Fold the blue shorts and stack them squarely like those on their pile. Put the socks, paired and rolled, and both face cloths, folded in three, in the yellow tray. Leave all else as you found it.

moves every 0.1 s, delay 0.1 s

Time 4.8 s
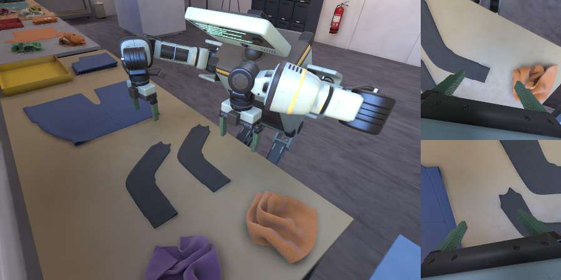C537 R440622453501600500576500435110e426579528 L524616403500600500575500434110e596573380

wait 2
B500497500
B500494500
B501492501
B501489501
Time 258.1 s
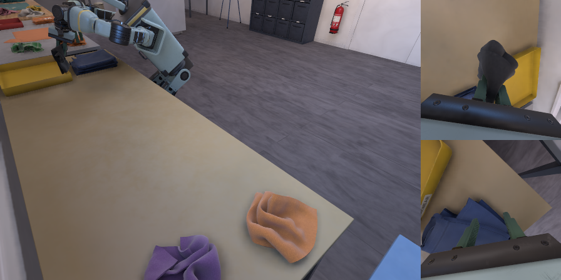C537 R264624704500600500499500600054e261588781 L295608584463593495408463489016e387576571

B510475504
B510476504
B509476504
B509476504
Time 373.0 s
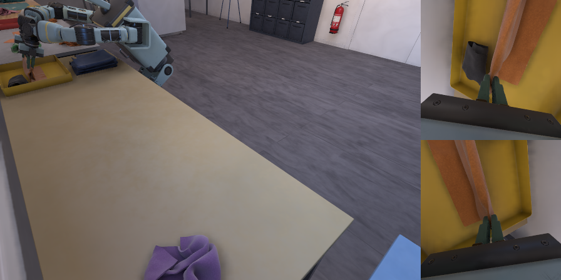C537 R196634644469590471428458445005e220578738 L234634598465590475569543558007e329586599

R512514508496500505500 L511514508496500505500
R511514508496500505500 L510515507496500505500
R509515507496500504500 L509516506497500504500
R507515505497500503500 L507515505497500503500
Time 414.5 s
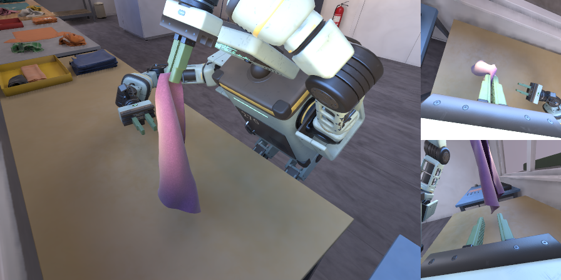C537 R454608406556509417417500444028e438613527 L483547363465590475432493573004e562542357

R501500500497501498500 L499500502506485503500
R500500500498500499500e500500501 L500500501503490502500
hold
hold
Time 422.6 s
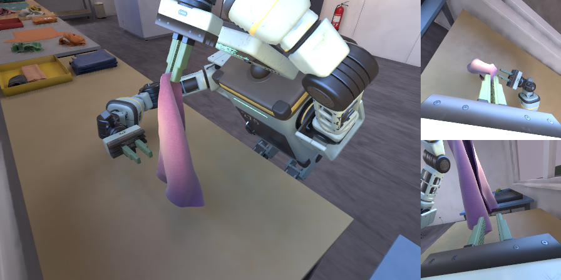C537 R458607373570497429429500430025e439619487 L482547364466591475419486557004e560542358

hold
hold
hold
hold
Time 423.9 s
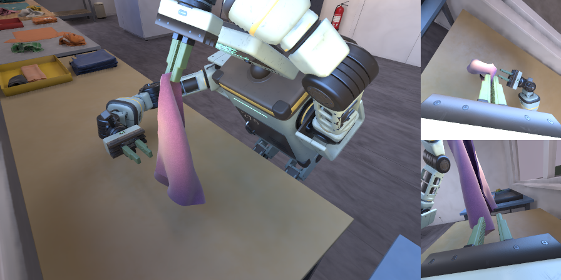C537 R458607373570497429429500430025e439619487 L482547364466591475419486557004e560542358

hold
hold
hold
hold
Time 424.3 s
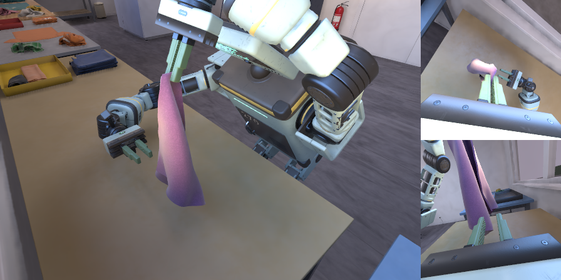C537 R458607373570497429429500430025e439619487 L482547364466591475419486557004e560542358

hold
hold
hold
hold
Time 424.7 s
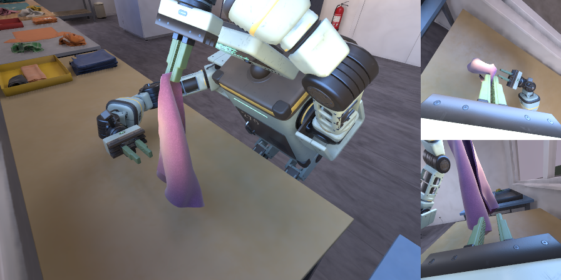C537 R458607373570497429429500430025e439619487 L482547364466591475419486557004e560542358

hold
hold
hold
hold
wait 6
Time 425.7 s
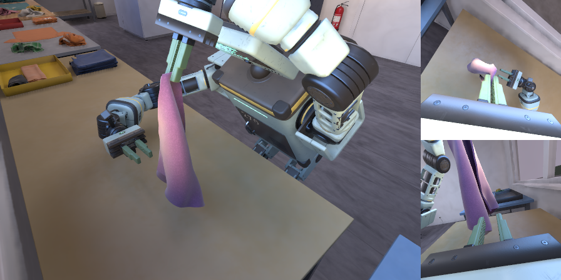C537 R458607373570497429429500430025e439619487 L482547364466591475419486557004e560542358

hold
hold
hold
hold
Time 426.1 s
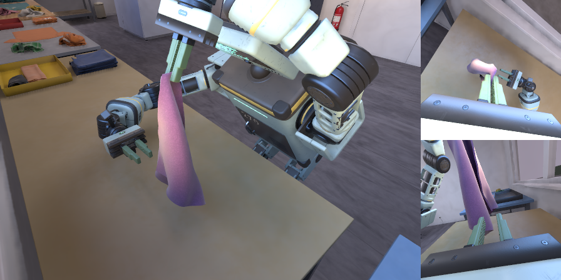C537 R458607373570497429429500430025e439619487 L482547364466591475419486557004e560542358

hold
hold
hold
R500500498500496500500
R500500496499492500500
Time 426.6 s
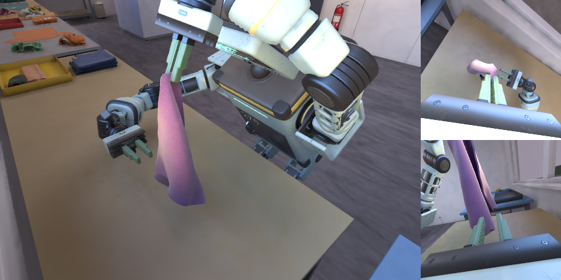C537 R458607373571497429429500429025e439619487 L482547364466591475419486557004e560542358

R500500493499491499500
R499500491500491499503
R499499490500491500500
R500499490500491500500
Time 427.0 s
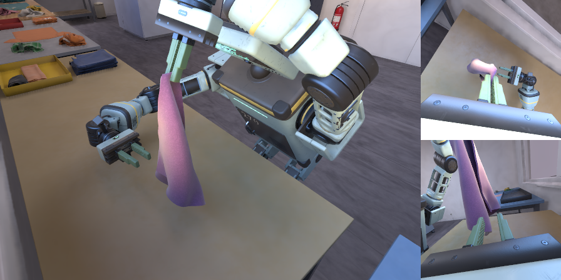C537 R458607370579495438438500421028e442617477 L482547364466591475419486557004e560542358

R502500491500491500500
R503500492500491500500
R505500492
R508500492
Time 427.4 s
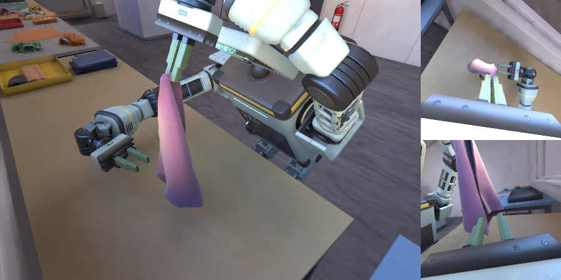C537 R459606366587495451451500413028e449613462 L482547364466591475419486557004e560542358

R509500493500500500500
R511500494
R512500493
R512501493
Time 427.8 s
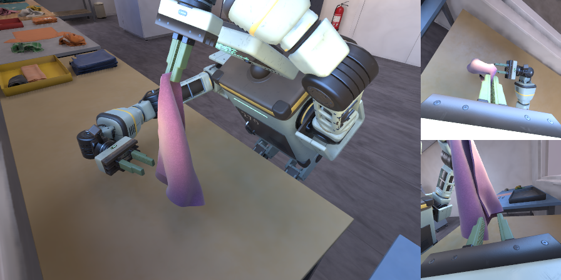C537 R463606364587495451451500413028e451613459 L482547364466591475419486557004e560542358

R512500494
R511500495
R510500496e499498500
R507500496
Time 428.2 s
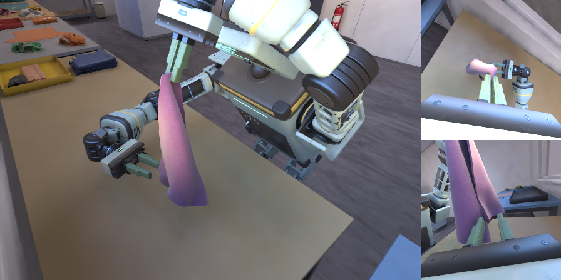C537 R469607361587495451451500413028e451614459 L482547364466591475419486557004e560542358

R503499498
hold
hold
hold
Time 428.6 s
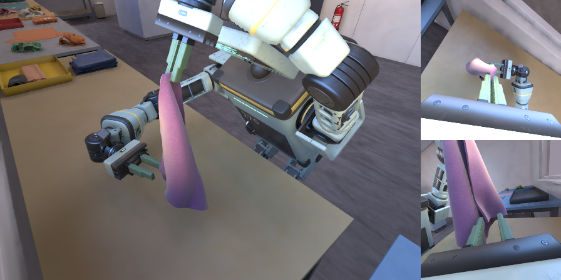C537 R470606360587495451451500413028e451613459 L482547364466591475419486557004e560542358

hold
R503500498
R506499497
R507498496
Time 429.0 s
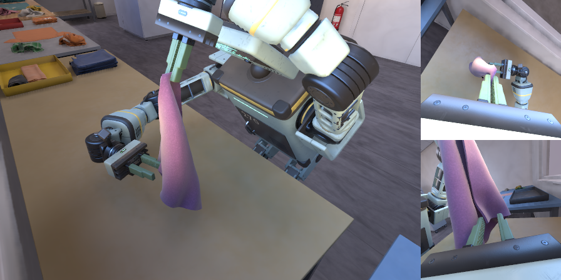C537 R471606359587495451451500413028e451613459 L482547364466591475419486557004e560542358

R506498497500500500494
R505499498
R504500500500500500492
R502500502
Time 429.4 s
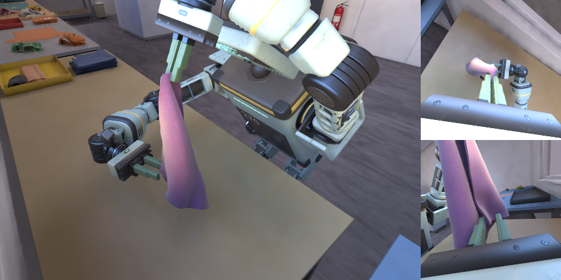C537 R473606358587495451451500413022e452613458 L482547364466591475419486557004e560542358

R501500502500500500494
R501500502
R502500502500500500496
R502500503
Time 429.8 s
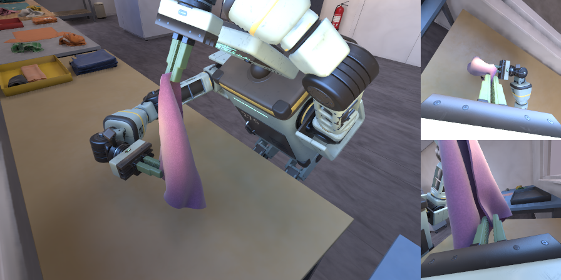C537 R474606359587495451451500413005e451614459 L482547364466591475419486557004e560542358

R501500503500500500497
hold
R500500500500500500504
R500500500500500500495
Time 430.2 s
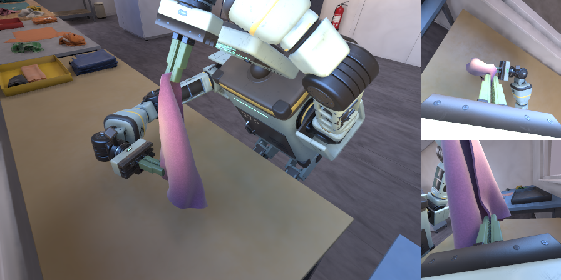C537 R474606360587495451451500413004e450614461 L482547364466591475419486557004e560542358

hold
R500500500
hold
hold
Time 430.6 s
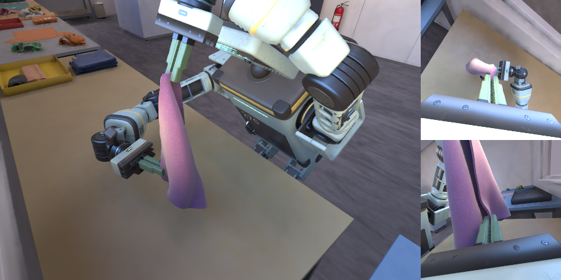C537 R474606360587495451451500413003e450614461 L482547364466591475419486557004e560542358

hold
hold
hold
hold
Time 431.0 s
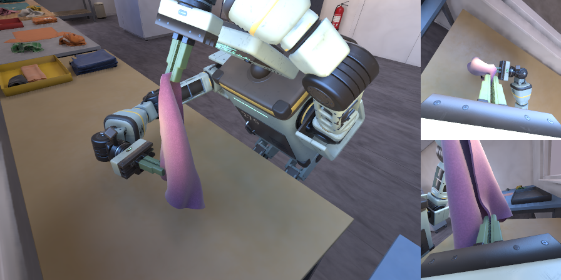C537 R474606360587495451451500413003e450614461 L482547364466591475419486557004e560542358

hold
hold
hold
hold
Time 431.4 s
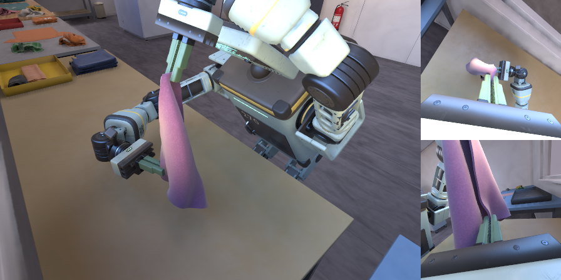C537 R474606360587495451451500413003e450614461 L482547364466591475419486557004e560542358

hold
hold
hold
hold
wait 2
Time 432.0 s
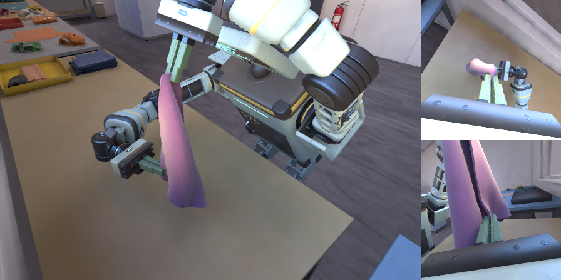C537 R474606360587495451451500413003e450614461 L482547364466591475419486557004e560542358

hold
hold
hold
hold
R497500504502502503500 L501501500499506498500
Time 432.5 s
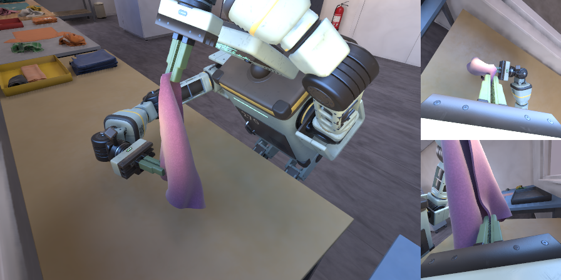C537 R474606360587495451451500413003e450614461 L482547364466591475419486557004e560542358

R493499509504504506500 L501502500498512497500
R489498513504504507500 L501503500498514496500
R487498515505504507500 L501504500497514496500
R486498517505504507500 L501505500497515496500
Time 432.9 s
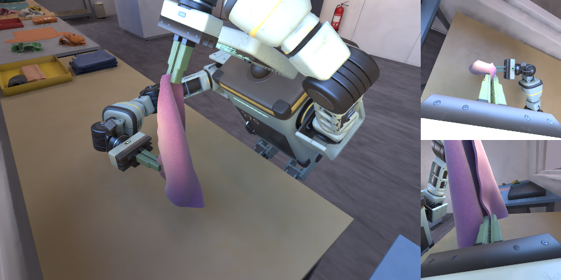C537 R471605364584505447447500416003e446612467 L483548364467592478429491570004e560543357

R485497519505504507500 L502505500498515496500
R484496520505504507500 L502505500498515495500
R484495520505504507500 L502505500497515495500
R485496519505504507500 L502506500497514496500
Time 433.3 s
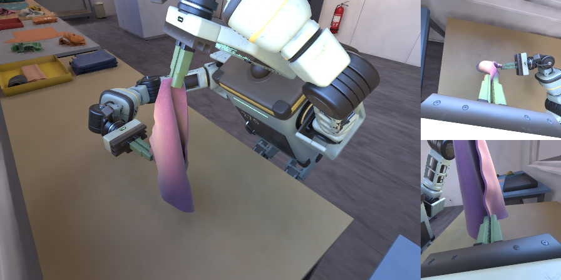C537 R464604372580518442441501419003e440607477 L484551364468593482447498585004e560545355

R486495518505504508500 L502506499497514496500
R488494517506504508500e494479518 L502505500498515497500
R489493518507503508500e496477518 L503505501500515498500
R491493520508503508500 L504506502500515499500
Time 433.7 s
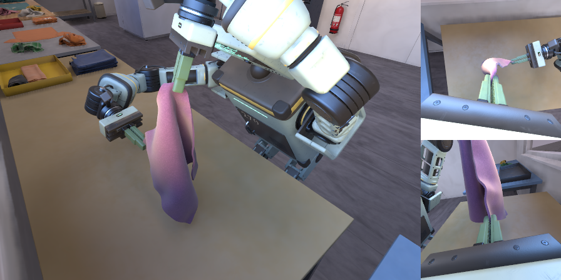C537 R458602380573532440436500423003e437599486 L485553364469594485466504594004e560547353

R493492521508503509500 L504507503500515499500
R495491522508504509500 L505507504500515498500
R496489523508504508500 L506507504500515498500
R497489524508503508500 L507507504500515499500
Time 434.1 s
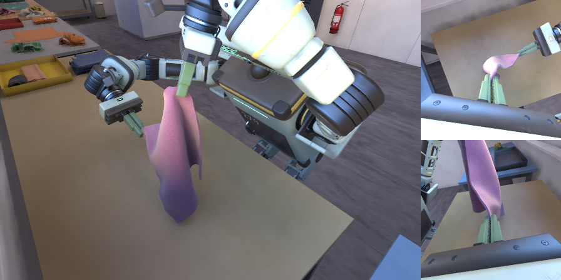C537 R455599388566546441433501426003e436590495 L486556365469595492486504599004e561550350

R498489523508503508500 L507506504500515499500
R499488522508503508500 L507507504500515498500
R500487522508504508500 L507507504500515498500
R501487520508504509500 L507507504500515499500
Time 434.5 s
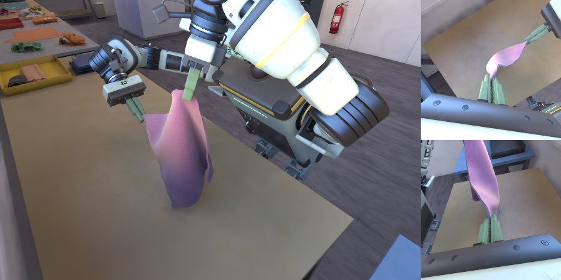C537 R454593400555562445429501430003e437582503 L490559367470595499511504599004e563553346

R502487518508503509500e507476510 L506507504500515499500
R503486516509503508500 L506506503500515500500
R503486516509503509500 L505506504501514501500
R504485515509503509500e507483502 L505507504501514502500
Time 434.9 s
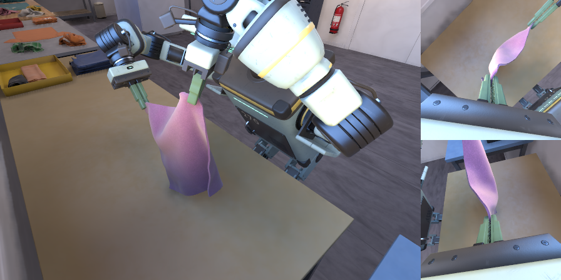C537 R455587408543575451425500433003e440572507 L492562369471595506533504594004e564556343

R505483515508503509500e506486499 L505507503501514502500
R506482516508503509500e505489497 L505507503501514502500
R506481516509504509500e505489495 L505506504501514502500
R505482515509504509500e505489492 L505506504500514502500
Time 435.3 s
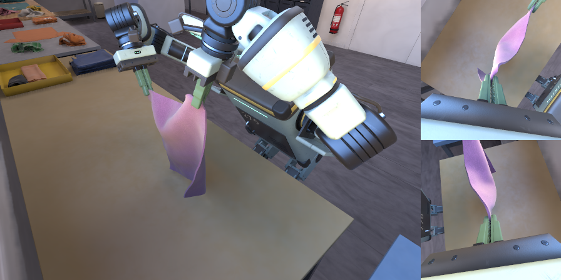C537 R457580414532585458423497436003e442566508 L494565370470594512550505587004e565561339

R505483514508503509500e506488492 L505506504500514503500
R505484513508503509500 L504506503501514502500
R504485511509503509500 L504504503501513502500
R504488510509503509500 L504504503500513502500
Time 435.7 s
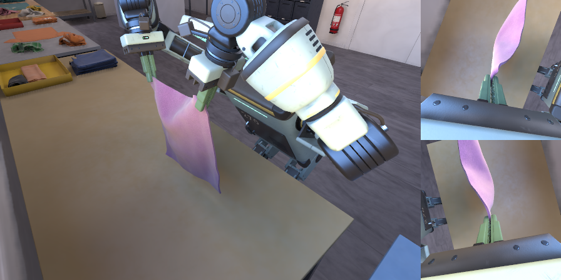C537 R459572421516594469420494440003e445560505 L497567372470593520568506573004e567565337

R502491509508503508500 L503504502500513502500
R501495505505502505500 L502502501501509501500
hold
R500500500
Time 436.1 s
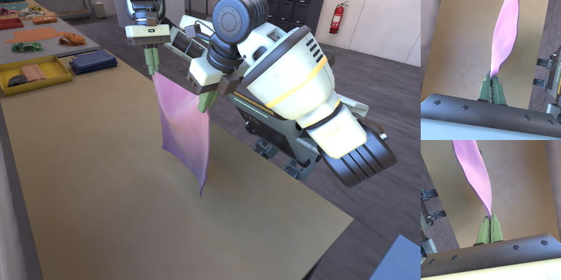C537 R460569424506597478419492442003e449554502 L498569373471592525578508562004e567568335

hold
hold
hold
hold
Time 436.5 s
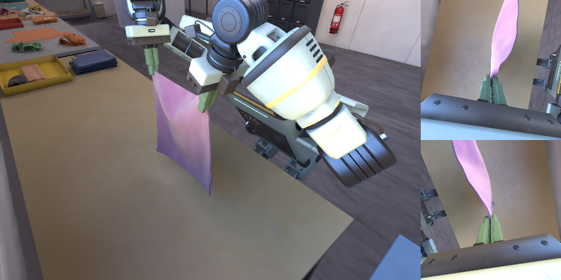C537 R460569424506597478419492442003e449554502 L498569373471592525578508562004e567568335

hold
hold
hold
hold
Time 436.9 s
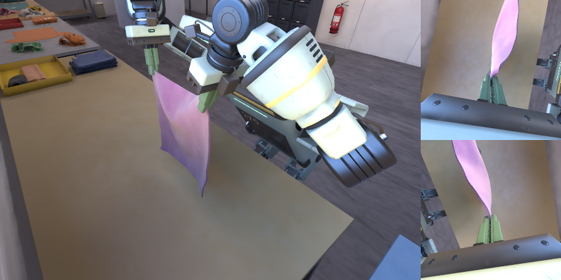C537 R460569424506597478419492442003e449554502 L498569373471592525578508562004e567568335

hold
hold
hold
hold
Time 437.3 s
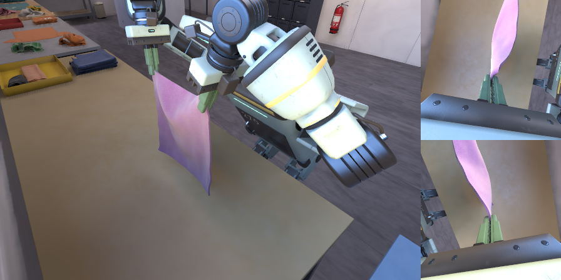C537 R460569424506597478419492442003e449554502 L498569373471592525578508562004e567568335

hold
hold
hold
hold
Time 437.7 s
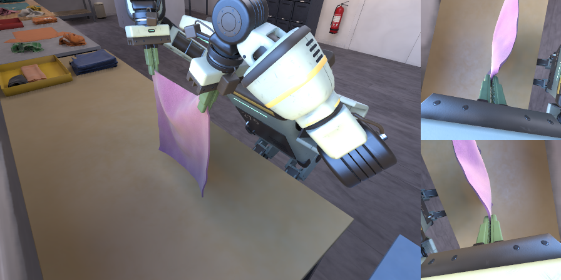C537 R460569424506597478419492442003e449554502 L498569373471592525578508562004e567568335

hold
hold
hold
hold
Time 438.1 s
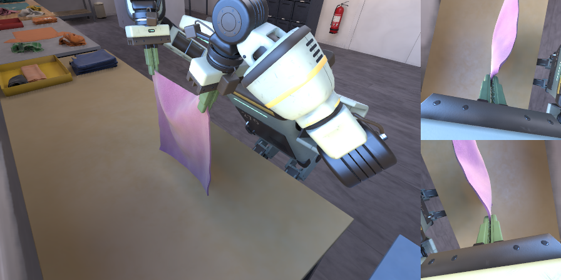C537 R460569424506597478419492442003e449554502 L498569373471592525578508562004e567568335

hold
hold
hold
hold
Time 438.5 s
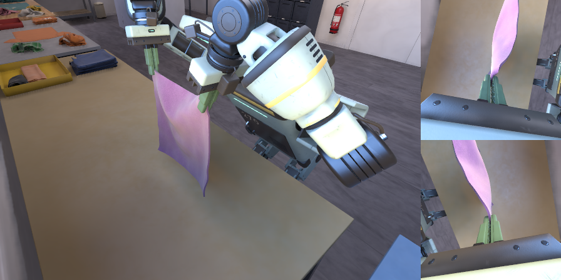C537 R460569424506597478419492442003e449554502 L498569373471592525578508562004e567568335

hold
hold
hold
hold
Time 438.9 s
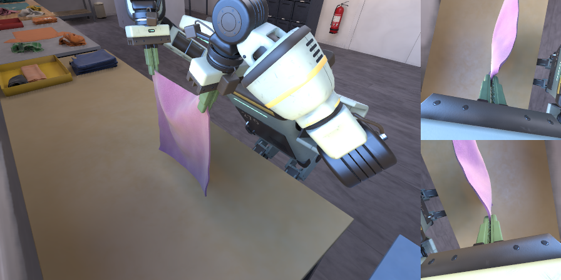C537 R460569424506597478419492442003e449554502 L498569373471592525578508562004e567568335

hold
hold
hold
hold
